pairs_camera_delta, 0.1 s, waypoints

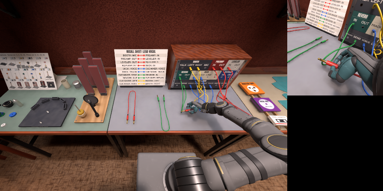R 310 106 793, -50 62 60, -14 -75 65, 3, tips 15 27 90, 15 47 91, 5 38 53. Base. Head 0 49. Camera 710, 0 -66 -75

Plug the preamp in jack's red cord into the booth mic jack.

position x=+21 y=-86 z=-67 rotation rx=+0.0 ry=+16.2 rz=+15.9 grip=-2 thumb thumb_x=+0 thumb_y=+5 thumb_z=-2 index index_x=+1 index_y=-4 index_z=-2 middle middle_x=+0 middle_y=+0 middle_z=+0 | base forward=+0 left=+0 turn_left=+0.0 | head pan=+0.3 tilt=+0.0
